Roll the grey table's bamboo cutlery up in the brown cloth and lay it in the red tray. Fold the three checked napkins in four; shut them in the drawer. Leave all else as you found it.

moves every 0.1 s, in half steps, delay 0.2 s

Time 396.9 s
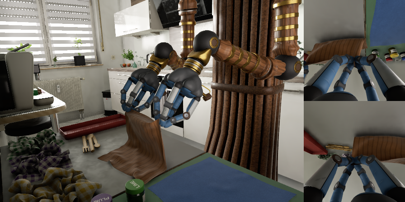C513 R474552445446574460500453412004t500488677i510499676m498511676r487502677e554520570 L506552403447581475582541461003t500511677i511498677m499489678r489503678e636520466

R521526519 L521526519
R520526521 L523526519
R521524519 L523524519
R523526519500500502500e494498509 L523524519500502500500
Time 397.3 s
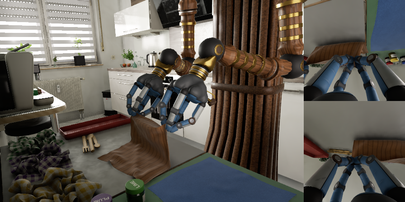C513 R479558449445574460500452412004t500488677i510499676m498511676r487502677e555520576 L510558407447581475582542460003t500511677i511498677m499489678r489503678e643519467

R522526521 L521524519
R522526521 L522526521500502498500
R520526521498500502500 L522526521e511498494
R522526521 L523526519500502498500
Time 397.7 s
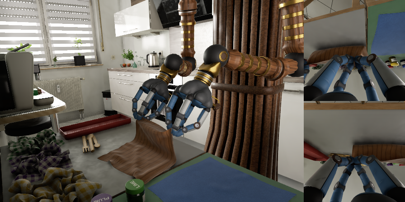C513 R484563453445573460501452412004t500488677i510499676m498511676r487502677e556518583 L515563411447581476581542460003t500511677i511498677m499489678r489503678e650518468

R523526519 L521526517
R521526519 L521526519500502498500
R520528521500500502500 L523524519500504498500
R522526521 L523524519
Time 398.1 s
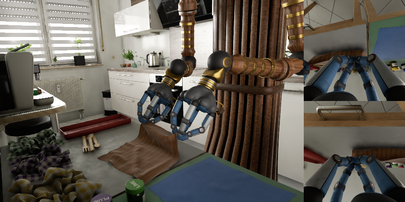C513 R489568457444572459501451413004t500488677i510499676m498511676r487502677e557517588 L520569415447582477581541459003t500511677i511498677m499489678r489503678e656516469

R524524521498500502500 L523524519
R522522521 L523522519500502498500
R522522521 L524522521
R524520521 L524520521500502498500
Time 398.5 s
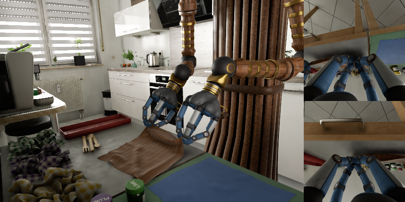C513 R493574461443571458502450413004t500488677i510499676m498511676r487502677e559516593 L525574418447582478581541457003t500511677i511498677m499489678r489503678e661515470

R524518521 L526518520500504498500
R526516522 L526516520500506498500
R526516522 L526514522501504496500
R524512521 L524512520501504496500
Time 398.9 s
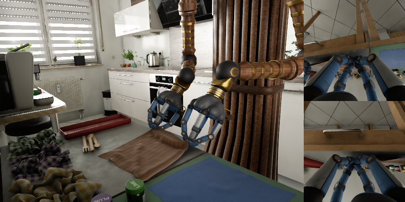C513 R499579465443571458502450413004t500488677i510499676m498511676r487502677e560514599 L531579423448583481580539455003t500511677i511498677m499489678r489503678e668512471

R521510519 L521508517500504498500
R515508515 L517506514500504498500
R512506511 L512506511
hold
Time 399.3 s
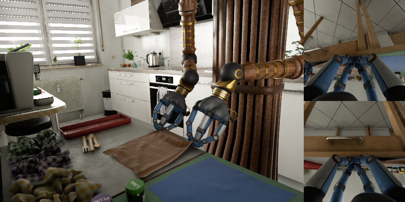C513 R504581469443571458502450413004t500488677i510499676m498511676r487502677e561513602 L535581427449584483580538453003t500511677i511498677m499489678r488503678e671511471

hold
hold
hold
hold
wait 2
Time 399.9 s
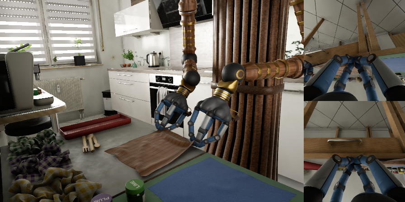C513 R505581470443571458502450413004t500488677i510499676m498511676r487502677e562513603 L537581428450585483579538452003t500511677i511498677m499489678r488503678e672510471

R502502502 L502502500
R502504502 L502504500
R502506502 L502506502
R502508502 L502506502
R502508502 L502508502
R502508502 L503508503
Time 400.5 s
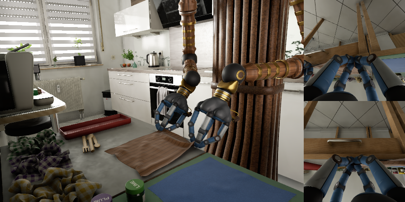C513 R506582470443571458502450413004t500488677i510499676m498511676r487502677e562513603 L537582428450585483579538452003t500511677i511498677m499489678r488503678e672510471

R501508504 L503508505t500492496i488502493m501514492r515497492
R501506504 Lt500491495i486502491m501515491r516497490
L500506502
hold
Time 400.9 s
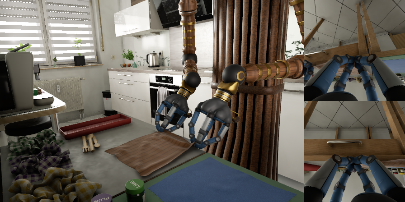C513 R506583470443571458502450413004t500488677i510499676m498511676r487502677e562513602 L537583428449585483579538452003t500512677i511498677m499489678r489503678e673510471

hold
hold
L500500502
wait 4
Rt500507496i490501494m502489494r512498493 L502504502t500493496i489502493m501513492r513497492
Rt500501499i499501499m502498499r504498498 L502508502t500499499i497502498m501504497r505497497
R500504502t500495501i506501502m501505502r496498501 Lt500504501i504502501m501496500r496497500
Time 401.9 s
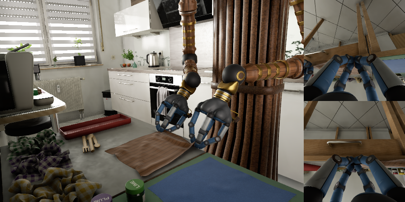C513 R506583470443571458502450413004t500488677i510499676m498511676r487502677e562513602 L537583428450585483579538453003t500511677i511498677m499489678r489503678e673510471

Rt500494502i508502503m501507503r494498502 Lt500505501i506502501m500495501r494498501
Rt500495501i508502502m501507502r493498502 Lt500505502i506502502m500495502r494498502
Ri504501502r496499502 Lt500503501r493498502
Rt500497500i504500500m500508501r496500501 Lt500504501i504500501m500496501r489498503
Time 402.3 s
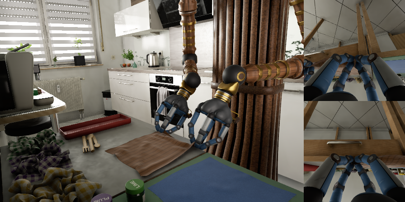C513 R506584470443571458502450413013t500482679i517500678m500515678r484500678e562513602 L538583428450585483579538453011t500516678i515500678m500485678r487501677e673510471

Ri502500500m500504500 L497504503t500503500m500497500r488498504
R502502502m500501500 Lr488499504
Rt500499500i502500500m500501500r498500500 Lr488499505
Rt500498500i503500500m500502500r498500500 Lt500502500i502500500m500497500r485499506
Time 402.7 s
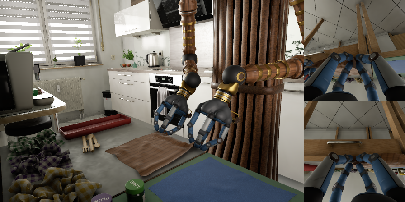C513 R506584470443571458502450413024t500479679i521500679m500522679r479500679e562513602 L538584428450585483580538453019t500520679i520500679m500481679r485500676e673510471

R500502502m500502500r498500500 L498504500r484499506
Lm500498500r483499506
Rt500499500r498500500 Li501500500r482499507
R500504502t500497500i502500500m500502500r497500500 Lt500503500i504500500m500497500r478499507
L496504499r477499508
Lr476499508
